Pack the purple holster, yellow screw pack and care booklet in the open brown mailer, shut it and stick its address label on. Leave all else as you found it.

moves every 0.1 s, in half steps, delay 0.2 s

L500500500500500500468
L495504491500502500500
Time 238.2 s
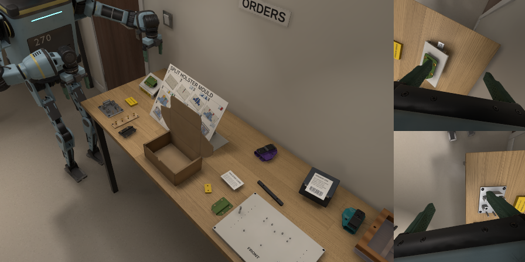C543 R353725565500600501562499579110e288677524 L442715645500600500561500579110e408687709

L486512474500504500500e505494489
L477524451500506500500e507486481
L467534432500508500500e510482466
L461538419500510500500e507490451
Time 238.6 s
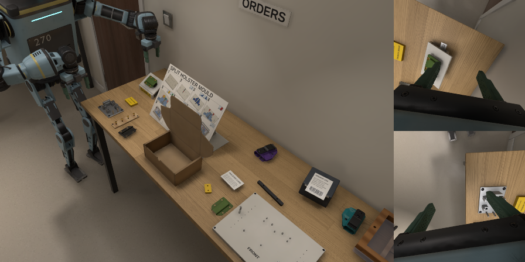C543 R353725565500600501562500579110e288677524 L441716642500600500563500578078e408686708

L458538413500510500500e500508437
L456534413500510500500e495518430
L456532411500510500500e490516427
L456530411500510500500
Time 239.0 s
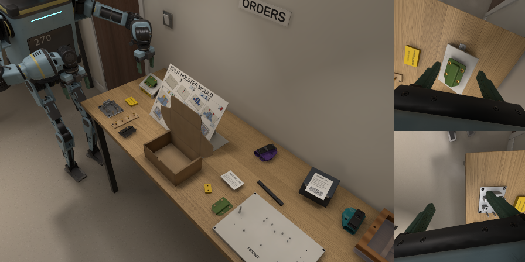C543 R353725565500600501562500579110e288677524 L431725623500600500569500573078e409685697

L455524409498512500500
L456522411498512500500
L456518413500510500500
L463514424500508500500
